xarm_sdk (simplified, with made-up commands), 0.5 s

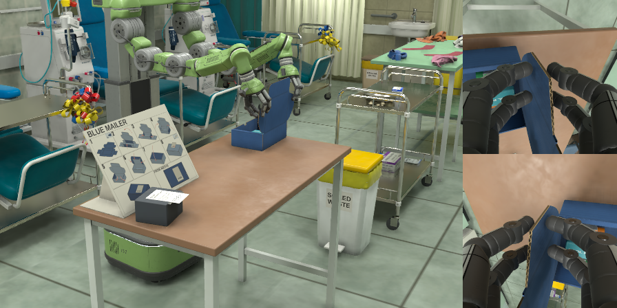R 739 -92 177, 26 24 -93, -95 -13 -30, 11, tips 19 -13 147, 18 14 147, -18 16 146, -18 -16 146. L 700 200 176, 31 -17 -94, 95 13 29, 14, tips 18 15 147, 18 -16 147, -18 -16 146, -18 16 146. Base. Camera 2085 -2027 794, -58 75 -32, 79 61 0
right.set_servo_cartesian([739.4, -92.3, 176.6, -162.2, 11.3, -78.8])
right.set_gripper_position(77)
right.move_thumb(18.9, -13.1, 146.7)
right.move_index(18.4, 14.3, 146.5)
right.move_middle(-18.4, 16.3, 146.3)
right.move_ring(-18.4, -15.9, 146.3)
left.set_servo_cartesian([700.2, 199.9, 175.5, 162.7, 11.6, 94.4])
left.set_gripper_position(98)
left.move_thumb(18.5, 14.7, 146.5)
left.move_index(18.4, -15.8, 146.7)
left.move_middle(-18.4, -16.1, 146.4)
left.move_ring(-18.4, 15.8, 146.5)
base.move(0.0, 0.0, 0.0)

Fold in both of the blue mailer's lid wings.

right.set_servo_cartesian([739.4, -91.6, 176.5, -162.2, 11.3, -78.8])
right.set_gripper_position(0)
right.move_thumb(18.9, -3.7, 146.8)
right.move_index(18.4, 8.4, 146.7)
right.move_middle(-18.4, 9.0, 146.3)
right.move_ring(-18.4, -8.6, 146.3)
left.set_servo_cartesian([700.7, 198.3, 175.5, 162.7, 11.7, 94.4])
left.set_gripper_position(0)
left.move_thumb(18.5, 5.2, 146.5)
left.move_index(18.4, -6.6, 146.7)
left.move_middle(-18.4, -7.0, 146.5)
left.move_ring(-18.4, 7.1, 146.6)
base.move(0.1, -0.1, 0.0)
